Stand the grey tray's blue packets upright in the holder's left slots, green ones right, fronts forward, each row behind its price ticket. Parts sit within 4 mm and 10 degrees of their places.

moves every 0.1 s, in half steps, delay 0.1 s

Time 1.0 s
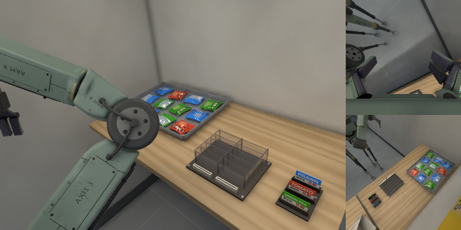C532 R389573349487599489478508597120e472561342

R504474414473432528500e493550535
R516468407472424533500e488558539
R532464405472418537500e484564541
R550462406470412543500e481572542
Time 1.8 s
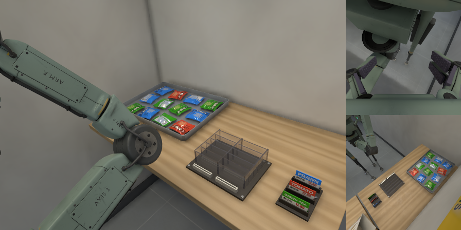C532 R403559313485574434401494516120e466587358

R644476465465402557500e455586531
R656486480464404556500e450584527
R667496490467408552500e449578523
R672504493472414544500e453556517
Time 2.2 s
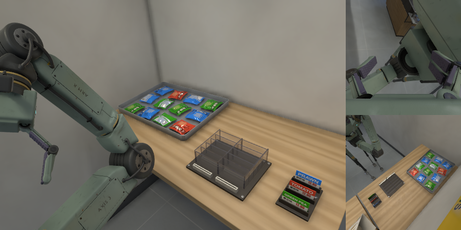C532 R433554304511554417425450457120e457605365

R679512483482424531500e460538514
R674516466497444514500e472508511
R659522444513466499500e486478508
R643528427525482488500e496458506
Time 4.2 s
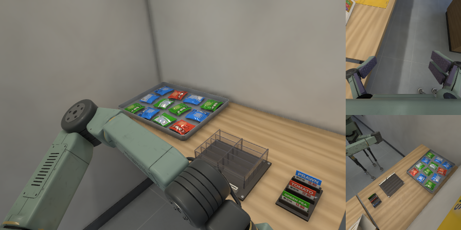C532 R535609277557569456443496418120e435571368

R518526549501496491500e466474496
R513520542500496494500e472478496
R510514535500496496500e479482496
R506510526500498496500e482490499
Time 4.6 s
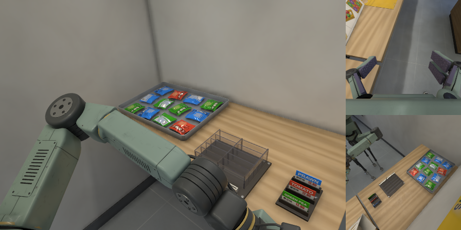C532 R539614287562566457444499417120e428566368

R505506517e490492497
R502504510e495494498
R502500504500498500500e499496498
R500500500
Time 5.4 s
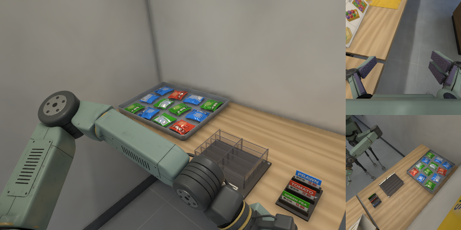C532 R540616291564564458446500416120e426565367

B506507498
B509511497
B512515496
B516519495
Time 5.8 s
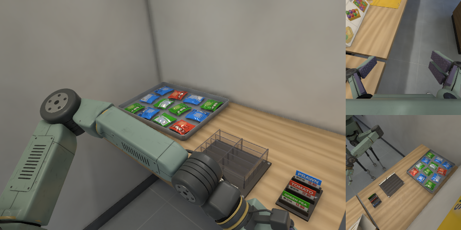C532 R539616294564564458445500416120e425565370

B520523494
B523526493
B525529492
B527531491
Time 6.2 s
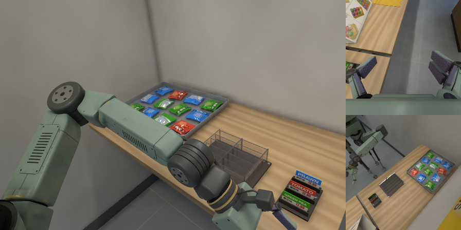C532 R536616304563564457443500418120e424565381

B529534490
B531537490
B533539490
B536542489
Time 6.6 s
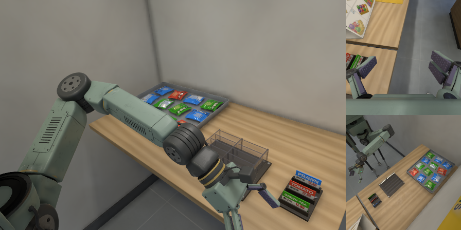C532 R533616318562564455441500419120e423565398

B538543488
B539544487
B538544488
B538545488
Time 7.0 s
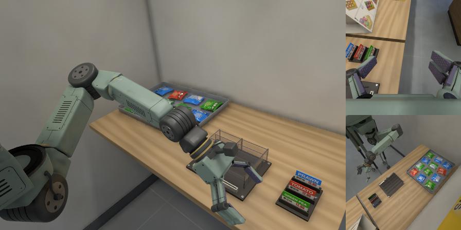C532 R529616339560564452438500422120e422565425

B540546487
B540546487
B539545488
B538544488
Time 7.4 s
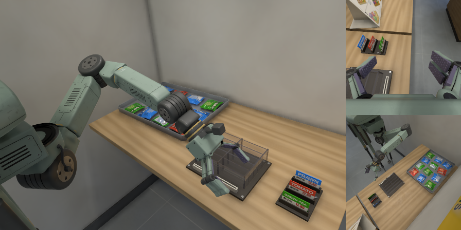C532 R526616355558564450435500424120e422565442

B538543488
B536542488
B534540489
B532538490
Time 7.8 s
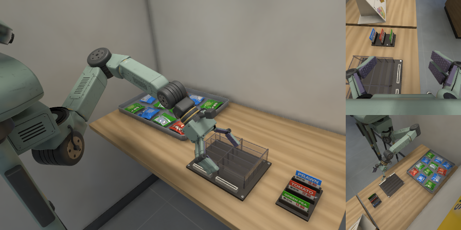C532 R523616373557564448433500426120e423565463

B530535491
B528532491
B525529492
B523526493
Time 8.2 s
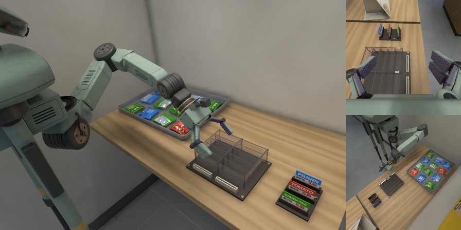C532 R522616388555564447431500428120e424565481

B520523493
B517519494
B513516496
B510512497
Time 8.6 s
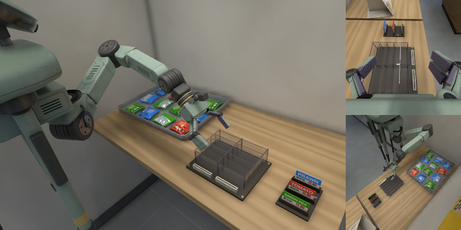C532 R521616397554564446430500429120e425565493

B506508498
B503504499
hold
hold
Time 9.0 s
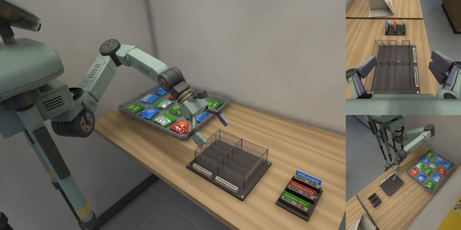C532 R521616400554564446429500429120e425565498

hold
R539502484500500500460e547538498
R578504468500500500460e592570488
R596512459500500500460e603558471
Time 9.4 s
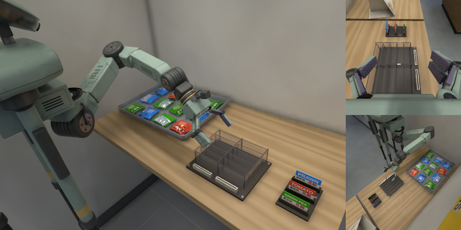C532 R526616397554564445429500430116e429567497

R596516461500500500460
R596516461502500499460
R596518461502498499460
R594520462499498498460
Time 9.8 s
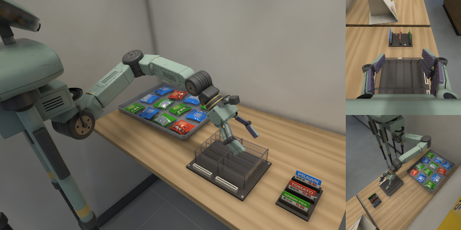C532 R546619389553565445429500430082e449577489

R596518461499498498460
R595518463501498497460
R594518462501500497460
R593522462499500498467
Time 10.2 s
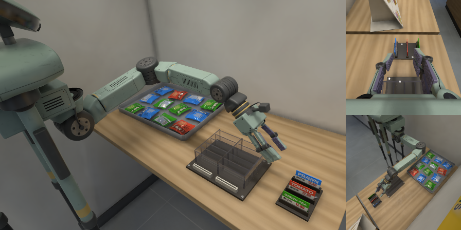C532 R566623380554565446429500430046e464583477

R589526464
R567536475
R540540486
R517528495
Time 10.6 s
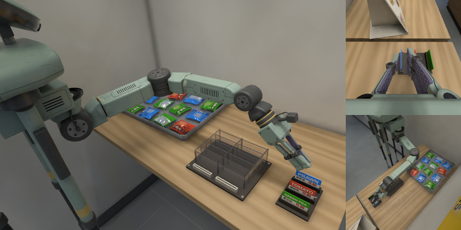C532 R581630374553564445429499430018e476591462

hold
hold
hold
R504510498
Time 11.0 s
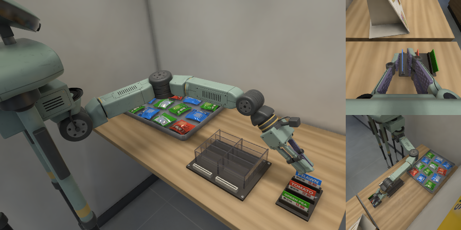C532 R582632373554564445429500430017e477593461

R505520496
R507526495
R507526495502498499500
R507524495
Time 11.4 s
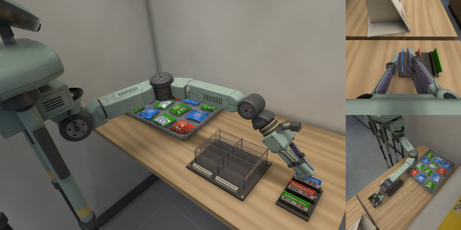C532 R584637372554564446429500429017e478595459

R506524493
R505520496
R503512497
R502506499
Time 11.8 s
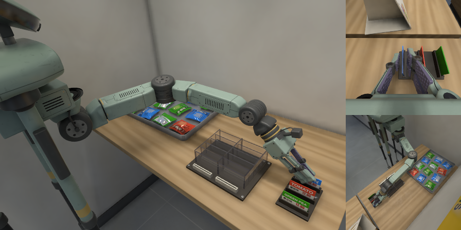C532 R585640371555564446430501429017e478597458

R500502500
hold
R500498500500500500482
hold
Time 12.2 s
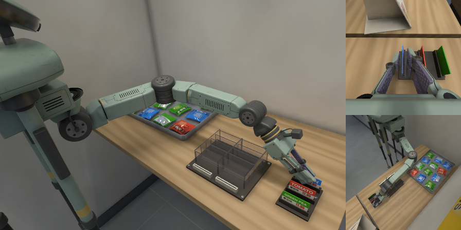C532 R585641371555564446430501429017e478597458

R500500500
hold
hold
hold
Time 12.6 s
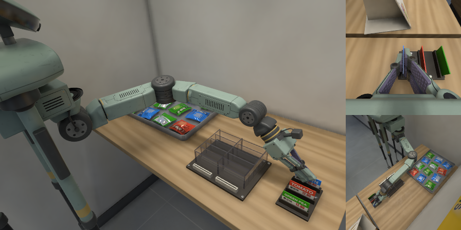C532 R585641371555564446430501429001e478597458

hold
R501496502
R501488502
R501474502
R501460502
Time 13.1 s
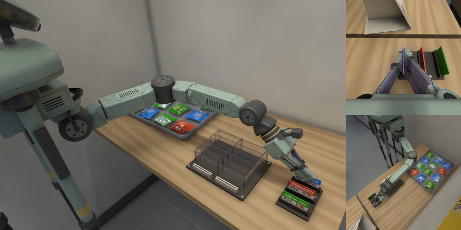C532 R585640371555564446430500429001e478597458

R500430500
R494406500
R466408507
R435432516
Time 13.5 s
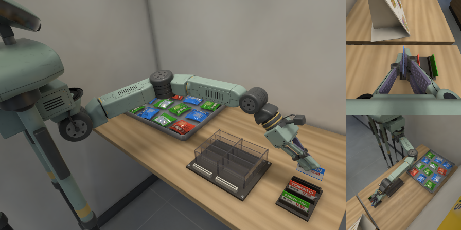C532 R584626372555564447430501429001e478590458

R411460525
R399486528
R391500529
R390502527
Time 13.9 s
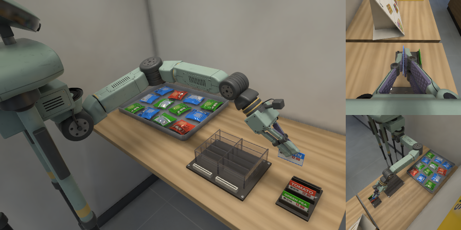C532 R568617376556564447430501428001e468580471

R390500527
R392500527
R390502527
R388502528e428508557
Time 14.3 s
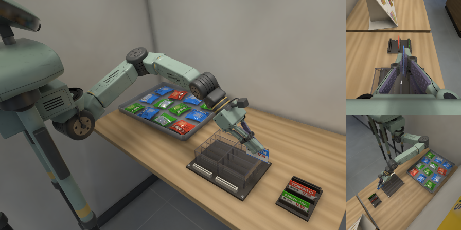C532 R542617383555564447430501429001e449571487

R391500529e426522558
R391500529e420512552
R395504528e416500543
R398514526e414502539
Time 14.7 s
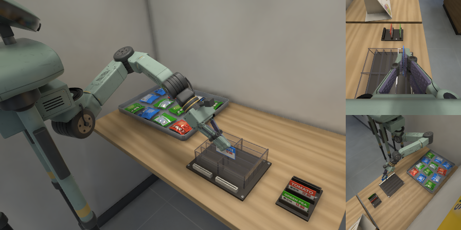C532 R522617389555564447430501429001e437573496

R425548524
R456578520
R484584513
R499568507
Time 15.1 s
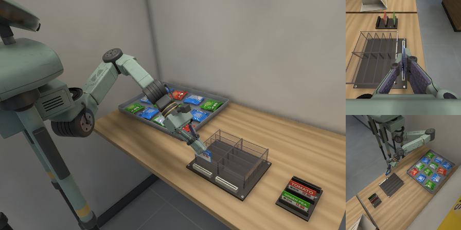C532 R506628395555564446430501429001e424580503

R501540502
hold
hold
R500500500
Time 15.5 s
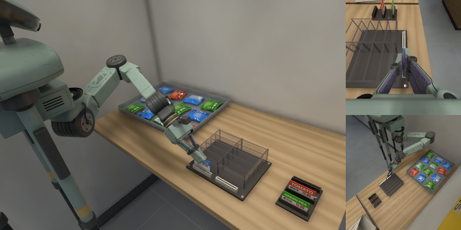C532 R506635395555564446430500429001e425584504

hold
R499504498
R499508498498500501500
R499512498
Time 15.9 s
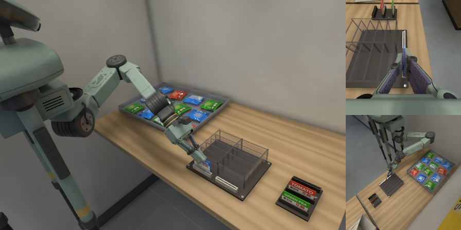C532 R506635395555564446430501429001e425584504

R502512499
R500514500
R500514500
R500514500
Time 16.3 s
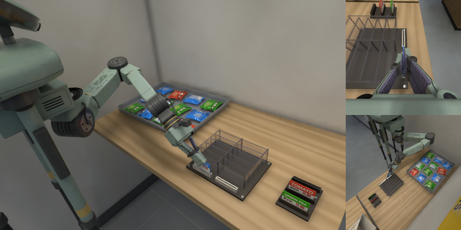C532 R506638395554564446430500429001e425586504

R500512500
R500510500
R500508500
hold
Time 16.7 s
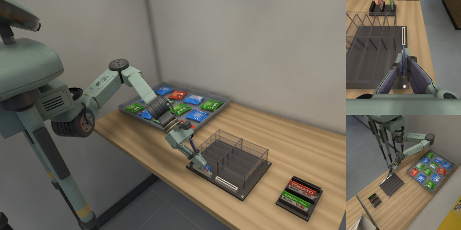C532 R506641395554564446430500429001e426589504

hold
R500502500501500502510
R500500500501500502508
R498484501
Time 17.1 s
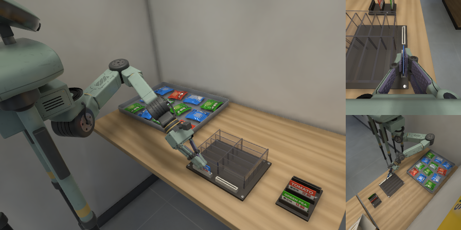C532 R506641395554565446430500429008e426589504

R493468505e485468500
R492460507e481460497
R499458503500500500504e488462496
R529452482e526464483
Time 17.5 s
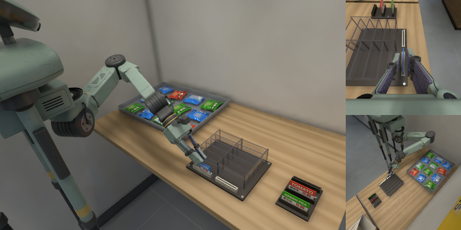C532 R505634396554565446430500429014e424583504

R562448462e566468467
R583458445e591476454
R590476440e599488447
R594492438e598498443
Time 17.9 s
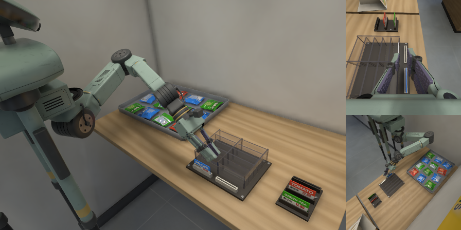C532 R518625387554565446429499429018e435577498

R594500440
R594506440
R592506441
R595508437
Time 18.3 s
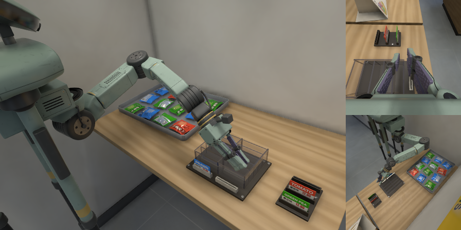C532 R538625374553565446429499429018e454577485

R594508440
R594510440
R591514441
R565530458
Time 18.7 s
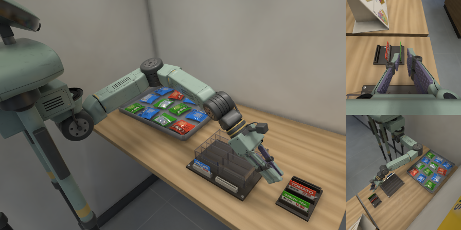C532 R557626360553565446429499429018e470582469

R540540477
R520530492
R507512497
hold
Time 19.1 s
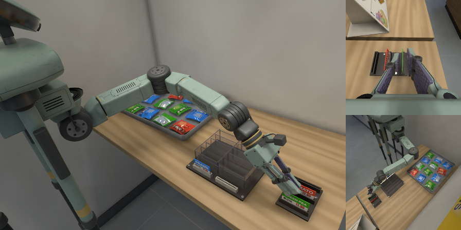C532 R565632356554565446430499429018e476587460

hold
R502512499
R505522496
R506528493501500497500
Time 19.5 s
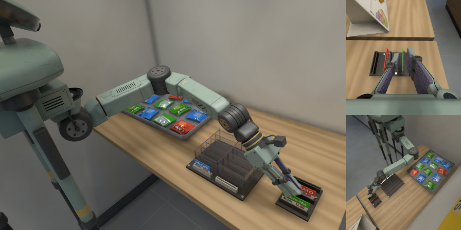C532 R565634355554565446430499429018e477588459

R506526493
R506526493
R507524495
R505520496
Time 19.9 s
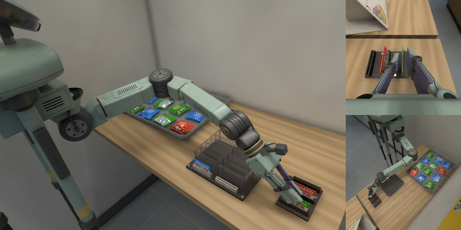C532 R567639354555564446430501429018e478590458

R503512497
hold
R500502500
R501500502500500500482
